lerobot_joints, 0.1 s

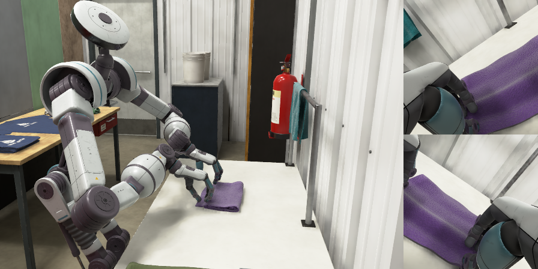R joints 54 43 -72 133 -6 -86 77, 534 -58 835, 24 1 -97, 97 2 24, 12, tips 22 45 151, 29 77 154, 6 78 153. L joints 58 54 -74 133 0 -79 81, 549 140 834, 22 0 -97, -97 -1 -22, 13, tips 22 -44 152, 31 -76 153, 6 -78 153. Torso joints 489. Base. Camera 739 -1475 1502, -14 96 -26, 99 15 0
{"right_j1.pos": 54.4, "right_j2.pos": 42.9, "right_j3.pos": -72.3, "right_j4.pos": 133.0, "right_j5.pos": -5.8, "right_j6.pos": -86.4, "right_j7.pos": 76.6, "right_grip.pos": 10, "right_thumb_x.pos": 21.8, "right_thumb_y.pos": 44.7, "right_thumb_z.pos": 151.3, "right_index_x.pos": 29.3, "right_index_y.pos": 77.1, "right_index_z.pos": 153.6, "right_middle_x.pos": 6.2, "right_middle_y.pos": 78.1, "right_middle_z.pos": 153.0, "left_j1.pos": 58.4, "left_j2.pos": 54.0, "left_j3.pos": -74.2, "left_j4.pos": 133.5, "left_j5.pos": -0.5, "left_j6.pos": -79.0, "left_j7.pos": 81.3, "left_grip.pos": 11, "left_thumb_x.pos": 21.8, "left_thumb_y.pos": -44.0, "left_thumb_z.pos": 151.6, "left_index_x.pos": 30.9, "left_index_y.pos": -75.8, "left_index_z.pos": 153.4, "left_middle_x.pos": 6.0, "left_middle_y.pos": -78.0, "left_middle_z.pos": 153.3, "t1.pos": 488.6, "forward.pos": 0.0, "left.pos": 0.0, "turn_left.pos": 0.0}

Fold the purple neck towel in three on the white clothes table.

{"right_j1.pos": 55.3, "right_j2.pos": 42.6, "right_j3.pos": -71.1, "right_j4.pos": 133.0, "right_j5.pos": -2.3, "right_j6.pos": -87.2, "right_j7.pos": 75.6, "right_grip.pos": 35, "right_thumb_x.pos": 21.6, "right_thumb_y.pos": 26.6, "right_thumb_z.pos": 153.0, "right_index_x.pos": 30.3, "right_index_y.pos": 88.9, "right_index_z.pos": 154.1, "right_middle_x.pos": 6.2, "right_middle_y.pos": 89.5, "right_middle_z.pos": 154.5, "left_j1.pos": 59.4, "left_j2.pos": 53.9, "left_j3.pos": -73.4, "left_j4.pos": 133.6, "left_j5.pos": 2.4, "left_j6.pos": -79.8, "left_j7.pos": 80.2, "left_grip.pos": 35, "left_thumb_x.pos": 21.7, "left_thumb_y.pos": -26.8, "left_thumb_z.pos": 153.2, "left_index_x.pos": 29.8, "left_index_y.pos": -89.5, "left_index_z.pos": 154.9, "left_middle_x.pos": 6.0, "left_middle_y.pos": -89.4, "left_middle_z.pos": 154.7, "t1.pos": 488.8, "forward.pos": 0.0, "left.pos": 0.0, "turn_left.pos": 0.0}
